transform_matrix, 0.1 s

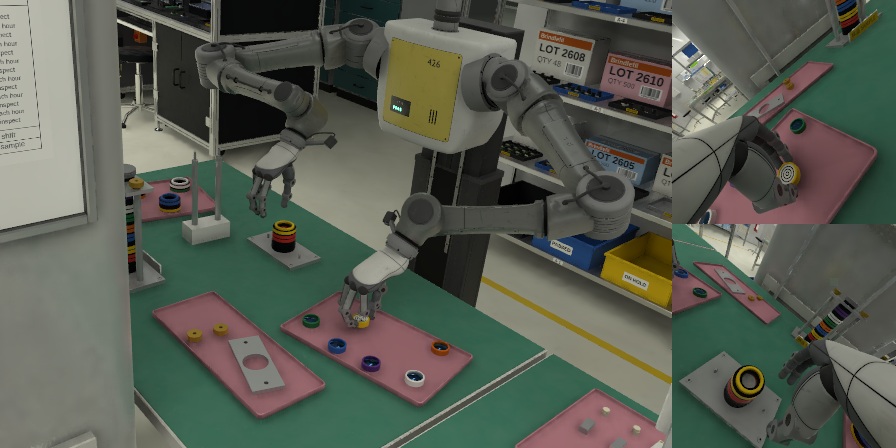R 505 -89 94, 1 0 -100, 100 2 1, 60, tips 12 12 134, 26 89 136, 7 89 136, -11 43 70. L 601 291 28, 0 0 -100, -98 17 0, 28, tips 15 -27 134, 26 -71 135, 7 -72 135, -11 -43 67. Base. Camera 1483 1000 755, -67 -61 -43, -70 71 9
right matrix: -0.018 1.000 0.005 0.505 1.000 0.018 0.000 -0.089 0.000 0.005 -1.000 0.094; gripper: 0.060; thumb: 0.012 0.012 0.134; index: 0.026 0.089 0.136; middle: 0.007 0.089 0.136; ring: -0.011 0.043 0.070
left matrix: -0.174 -0.985 -0.001 0.601 -0.985 0.174 -0.004 0.291 0.004 0.000 -1.000 0.028; gripper: 0.028; thumb: 0.015 -0.027 0.134; index: 0.026 -0.071 0.135; middle: 0.007 -0.072 0.135; ring: -0.011 -0.043 0.067
base: 0.000 0.000 0.000

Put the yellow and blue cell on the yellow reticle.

right matrix: 0.007 1.000 0.005 0.498 1.000 -0.007 -0.002 -0.143 -0.002 0.005 -1.000 0.090; index: 0.026 0.088 0.136; middle: 0.006 0.089 0.136; ring: -0.011 0.044 0.070
left matrix: -0.174 -0.985 -0.001 0.594 -0.985 0.174 -0.002 0.265 0.002 0.000 -1.000 0.045; gripper: 0.013; thumb: 0.016 -0.039 0.132; index: 0.025 -0.064 0.133; middle: 0.007 -0.068 0.134; ring: -0.011 -0.044 0.064
